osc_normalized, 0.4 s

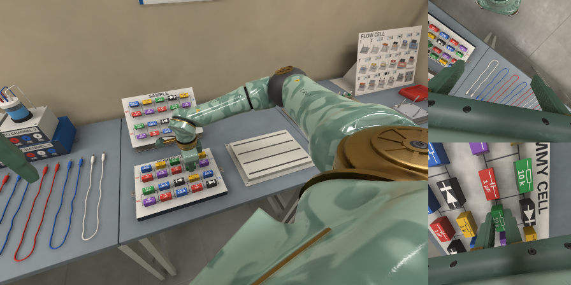R 453 -279 41, 0 0 -100, 90 -43 0, 16. L 341 76 414, 0 0 -100, 0 100 0, 110. Base. Head -44 46. Camera 95 -56 596, 50 -48 -72, -69 -72 0

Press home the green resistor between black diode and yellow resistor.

[-0.004, 0.004, 0.000, 0.000, 0.000, 0.000, 0.49, 0.000, 0.000, 0.000, 0.000, 0.000, 0.000, -1.00, 0.000, 0.000, 0.000, 0.000, 0.000]
